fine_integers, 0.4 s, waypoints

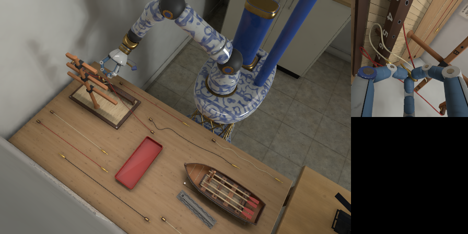R 339 -503 137, 80 -18 -57, 58 -3 82, 7, tips 0 -13 131, 11 6 131, -9 4 131. Base. Camera 813 163 1152, -42 -22 -88, -55 83 6
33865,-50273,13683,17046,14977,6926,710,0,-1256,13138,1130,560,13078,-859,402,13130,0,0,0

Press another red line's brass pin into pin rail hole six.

34606,-50297,11322,17144,14548,7074,0,0,-1251,13094,484,444,12703,-240,320,12737,2,-10,0
